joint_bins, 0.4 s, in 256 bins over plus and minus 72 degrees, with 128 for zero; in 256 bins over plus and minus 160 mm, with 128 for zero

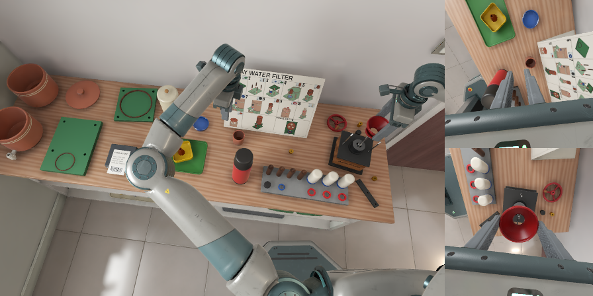R joints 101 37 -89 104 100 -95 -2, 588 -174 971, 0 0 -100, 94 -34 0, 82. L joints 99 51 -83 91 96 -104 -68, 632 355 1000, 0 0 -100, 94 -33 0, 25. Torso joints 611. Base. Camera 140 375 1827, 40 0 -92, -1 -100 0

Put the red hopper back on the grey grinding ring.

127 128 128 129 127 129 128 143 128 128 128 128 128 128 128 49 128 128 128 128
